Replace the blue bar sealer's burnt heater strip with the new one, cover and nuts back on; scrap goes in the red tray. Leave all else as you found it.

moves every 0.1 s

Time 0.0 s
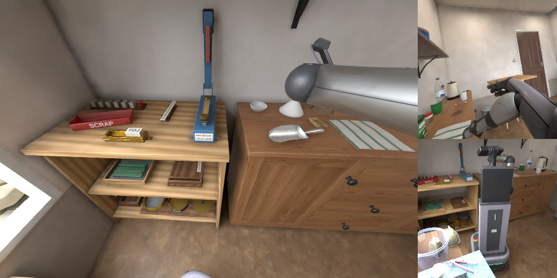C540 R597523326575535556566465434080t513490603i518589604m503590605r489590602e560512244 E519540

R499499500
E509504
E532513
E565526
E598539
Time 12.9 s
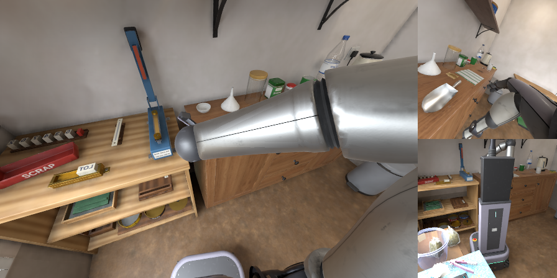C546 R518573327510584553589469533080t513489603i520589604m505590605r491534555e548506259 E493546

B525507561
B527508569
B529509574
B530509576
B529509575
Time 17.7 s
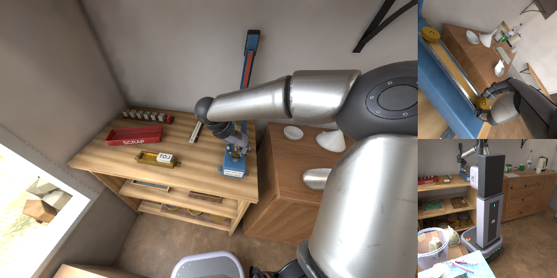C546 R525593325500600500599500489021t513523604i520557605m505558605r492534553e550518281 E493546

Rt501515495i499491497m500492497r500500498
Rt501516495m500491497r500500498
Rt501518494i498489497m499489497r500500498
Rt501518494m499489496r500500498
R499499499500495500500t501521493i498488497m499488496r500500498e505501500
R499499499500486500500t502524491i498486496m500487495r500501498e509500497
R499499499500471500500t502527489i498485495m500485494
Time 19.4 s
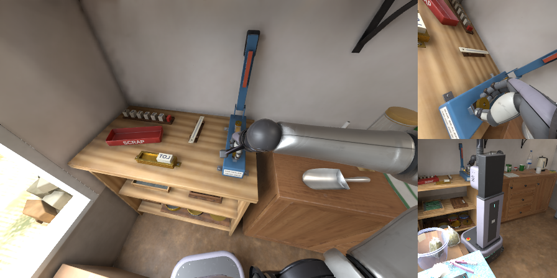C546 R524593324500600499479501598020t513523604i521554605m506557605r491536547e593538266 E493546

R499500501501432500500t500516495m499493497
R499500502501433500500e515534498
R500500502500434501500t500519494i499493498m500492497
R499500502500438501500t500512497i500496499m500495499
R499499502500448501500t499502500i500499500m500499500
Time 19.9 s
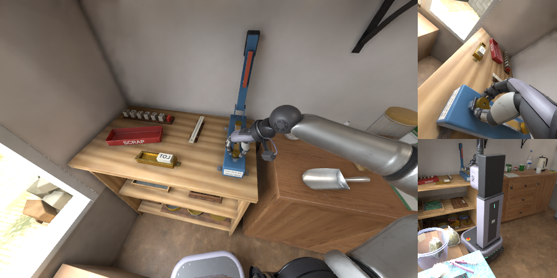C546 R525593325501600500410501544021t514522604i520555605m505556605r491536547e600551265 E493546

R498499502500462501500t499499500i500501500m500501500
R499499502500478501500t499498500i499502500m500503500
R499499501499494501500t499497499i500503500m500505500
R499499500499513500500t499496499i500505500m500505500r500499501
R499500499499531500500t499497500i500505500r500499504
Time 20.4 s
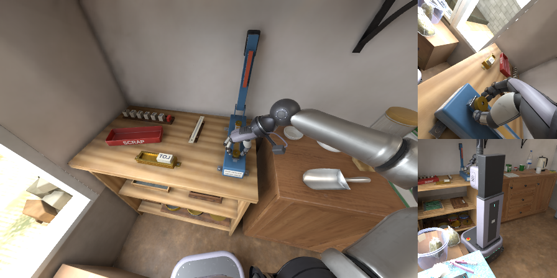C546 R525593325500600500404500528030t513517604i520559605m505561605r491536547e599551268 E493546

R499499499500547499500r500498505
R499499499500558500500r500498506
R499499499501564500500t500501500r500499505e497482490
R498499500501567501500t500501500e491478500
R498498500501569501500
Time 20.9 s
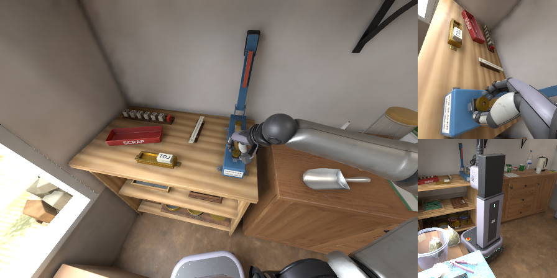C546 R525593324501600499455502589033t513516604i520562605m505562605r491534555e599546263 E493546

R498498501501572501500r500500501
R499498501502574500500e451448524
R499498501502574500500
R499499501502574500500
R499499501502574500500e434467529
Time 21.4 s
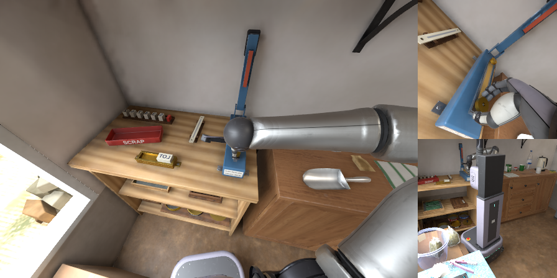C546 R525593325500600499553501585033t513517604i520562605m505562605r491534555e581527272 E493546

R498499500501574499500
R498499499501574499500
R498500499500574499500
R499500499500573499500t500503500i500497500m500498501e445490513
R499499499501564500500t500505500i500495500m500496501e451491506
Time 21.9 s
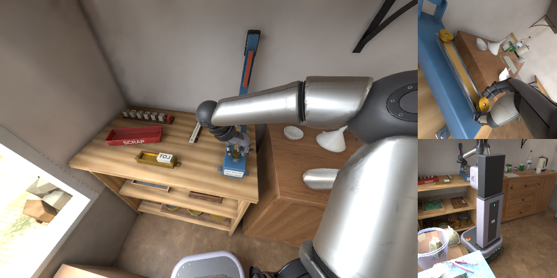C546 R525593325500600499600500497031t513518604i520561605m505561605r491534555e557520281 E493546

R498498500501553500500
R498498499501535500500t500504500i500495500m500495500
R499499500500517500500t500501500i500499500m500498499
R499500499500495500500t501511497i499494498m500493497r500500499
R499499499500476500500t502522492i498489496m500489495r500500497e507495493
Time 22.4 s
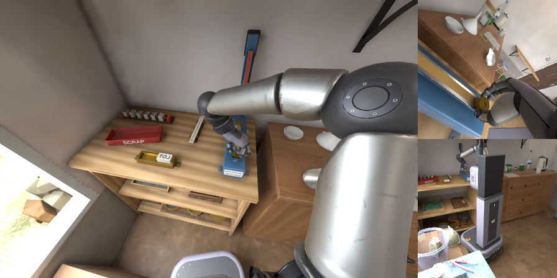C546 R525593325500600500594500465022t513523604i520556605m505557605r491534555e547519282 E493546

R499499499500456500500t503529488i498486495m500485494
R499499499500442500500t503527489e525491482
R500499499500432500500t502527489i498486496r500500498
R500499500500428500500r500500498e546498476
R500499500500426500500r500500498
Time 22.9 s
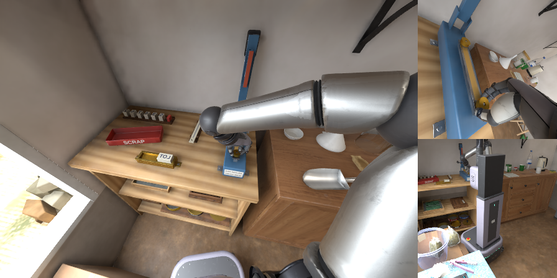C546 R525593325500600499589500546020t513523604i519555605m505556605r491534551e558516275 E493546

R499499500501426500500t502527489i499488496m500488495r500500498e565516476
R499499500501426500500t502525491i499490497m500489496r500501498e579537482
R499499500501426500500t501522492i499491497m500491497r500501498e585558486
R499499500500426500500t501519493i499492498m500492497r500501498e581572485
R500500500501427500500t500517494i499493498
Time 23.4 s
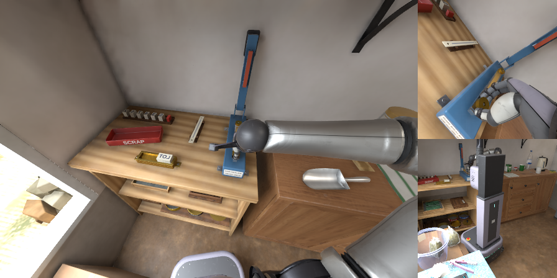C546 R525593325500600499505501600020t513523604i520555605m505556605r491535548e587531268 E493546

R500500501501429500500t500516495i499494498m500493498r500501499
R500499501501430500500t500518494i499493498m500492497r500501499
R500499501501432500500t501520493i499492497m500491497e519539496
R500500502501432501500t501522492i499491497r500501499
R499500502501437501500t500511497i499495499m500495498
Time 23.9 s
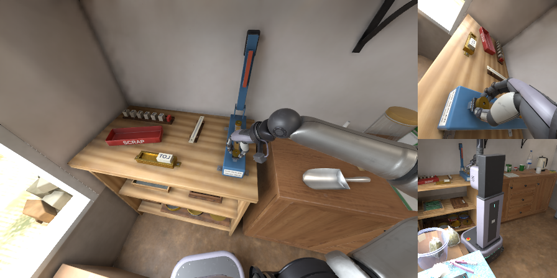C546 R525593325501600500420501561020t514523604i520555605m505556605r491536547e600550264 E493546

R499499502500444501500t499500500i499500500m499500500r500500501
R498499501500465501500t499498500i500501500m500502500r500499501
R498499501500494501500t498497500i500503500m500503500
R499500500500524500500t499497500i500504500m500505500
R499500499499546500500t499496500i500505500r500499502e506499486
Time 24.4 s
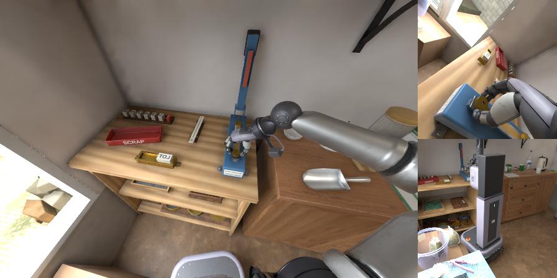C546 R525593325501600500409500542028t514519604i520559605m505560605r491535548e600551266 E493546

R498499499500559500500t499497500i500503500m500503500r500499504
R498499499500564501500r500499505
R498499500501567500500r500499505e489478505
R498499500501570501500r500500504
R499499501501572501500i500501500r500500503e466458522
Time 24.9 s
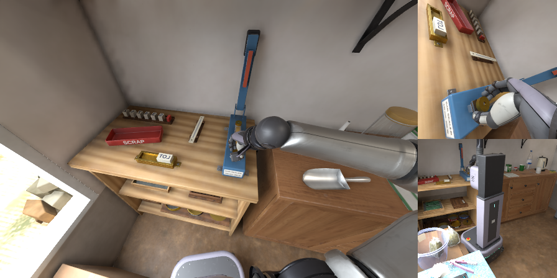C546 R525593324501600498477502597033t513516604i520561605m505562605r491534554e598545265 E493546

R499498501502574501500
R499498501502574500500e442452530
R499498501502575499500
R499499500501574499500
R498499500501574499500
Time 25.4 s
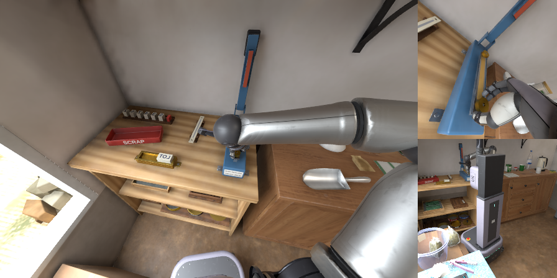C546 R525593325500600499572501569033t513516604i520562605m505562605r491534555e576526276 E493546

R498499499501574500500
R498499499501574499500e442485516
R498499499500571499500t500505500i500496500m500495500e440483506
R499499499500562499500e442482499
R498498500501550500500i500496500e451485495
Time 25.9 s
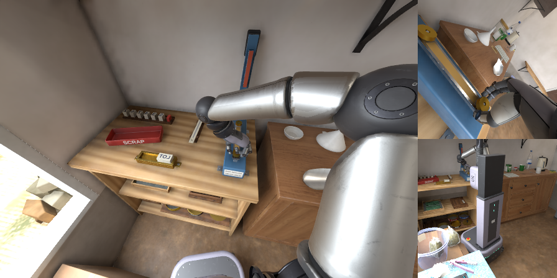C546 R525593325500600499598499478026t513520604i520559605m505558605r491534555e552519282 E493546

R498498500501532500500t500504500i500496500m500496500
R499499500501516500500i500496500m501500500
Rt500504499i499498500m500497499
Rt501512497i499495499m500493497r500500498
Rt502520493i498492497m499489495
Rr500500497
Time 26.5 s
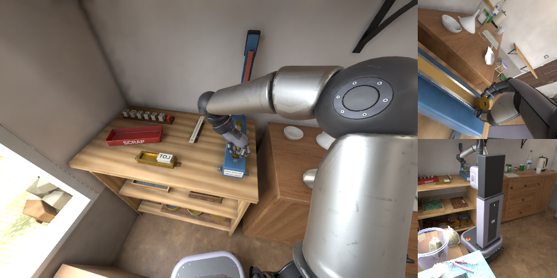C546 R525593325500600500591500459021t513523604i520556605m505558605r491534554e544517281 E493546

R499499499500492500500t502517495i499492498m500489497
R499499499500479500500t502514496m500490497r500500498
R499499499500461500500t501513497i500493499m500491498r500500498
R500499500500445500500t500512497r500500498e520489480
R500499500500434500500t500512497i499494499m500493498r500500498
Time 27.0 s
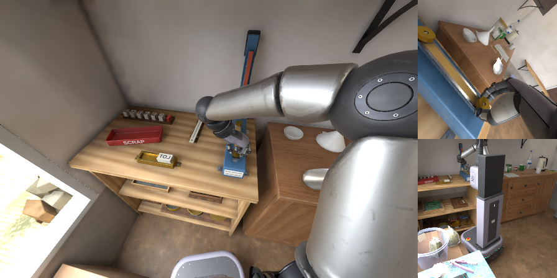C546 R525593325500600500600500492020t513523604i520556605m505557605r491534551e546515277 E493546

R499499500500429500500i499495499r500500498e543494475
R499499500500427500500t500514496r500501498
R499500500500427500500t501516495i499495498m500493497r500501498e571516482
R499500500500426500500t501517495i499494498m500492497r500501498e589541491
R499500500500426500500e598565496
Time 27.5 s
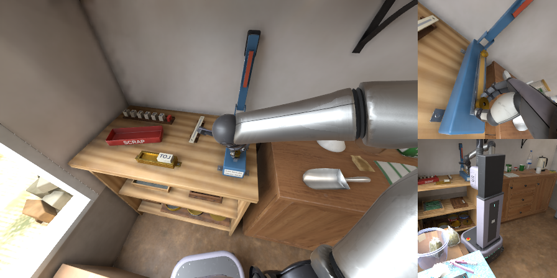C546 R525593325500600499559501581020t513523604i520555605m505556605r491535548e570517269 E493546

R500500500501426500500t500516495r500501499e590577491
R500499501501427500500
R500499501501428500500
R500500501501430500500
R500500501501432501500e524545493
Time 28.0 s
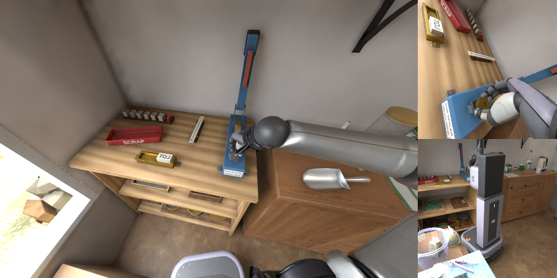C546 R525593324501600499461502592020t513523604i520555605m504556605r491536547e598543264 E493546

R500500501501433501500
R500500502501435501500t500511497i500496499m500495498
R499499502501442501500t500502500i500499500m500499500
R498499501500453501500t499499500i500501500m500501500
R498499501500470501500t499498500i499502500m500503500
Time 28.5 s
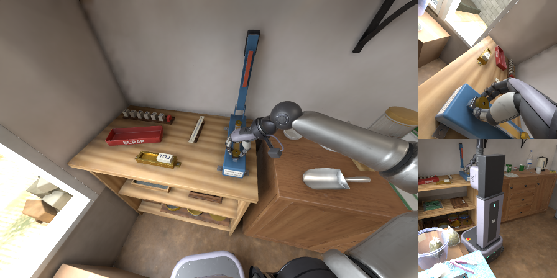C546 R525592325500600500405500532022t515521605i520557605m504556605r491536547e599551267 E493546

R498499500500488501500t498497500i500503500m500504500
R499499499500510500500t499497500i500504500m500505500
R499499499499529500500t499497500i500503500e507503488
R499499499499546499500
R499499499500557500500t499499500i500501500r500499504
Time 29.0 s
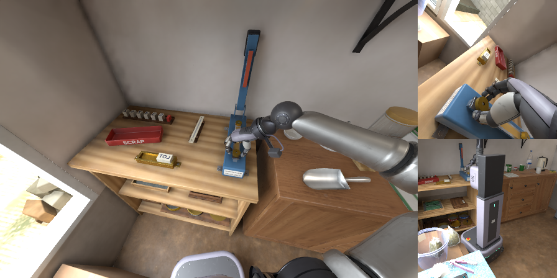C546 R525593325500600500411500545032t514517605i520561605m504562605r491536547e600551265 E493546

R498499499501563500500i500501500
R498499499501566501500m501500500r500499504e492481501
R498499500501569501500r500499504e482472512
R499498501501572501500r500499504
R499498502502573500500r500499504
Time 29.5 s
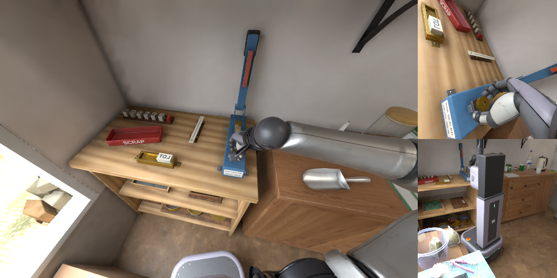C546 R525593324501600498481502598032t513517605i520562605m505562605r491534553e596542266 E493546

R499498501502574500500e445450529
R499498501502574500500
R499499500501574500500
R498499500501574500500
R498499500501574499500
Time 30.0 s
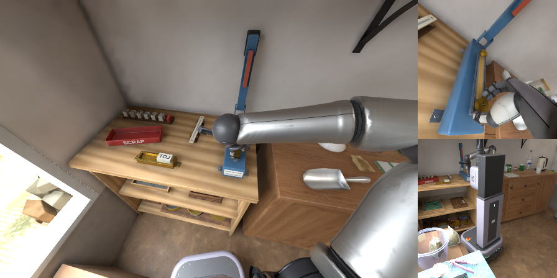C546 R525592325500600499575501566032t513517605i520562605m505562605r491534556e572525277 E493546

R498500499501574499500e442485518
R499500499500573499500t500503500i500498500m500497500e439483509
R499499499501566499500t500506500i500495500m500495500e445484502
R498497500501555499500m500495500
R498498500501537500500t499505500i500495500m500495500
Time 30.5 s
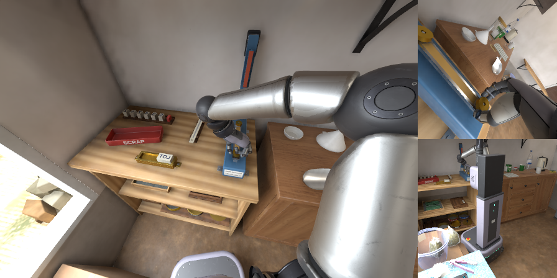C546 R525593325500600500597499475025t513520605i520558605m505558605r491534556e550519282 E493546

R499499500t500503499i500499500m500499500
R499499499500497500500t501508498i500497499m500495498r500500498
R499499499500478500500t502514495i499495498m499492496
R499499499500458500500t502516495i499494498r500500497e514492487
R499499499500443500500t501516495i499492498m499491497
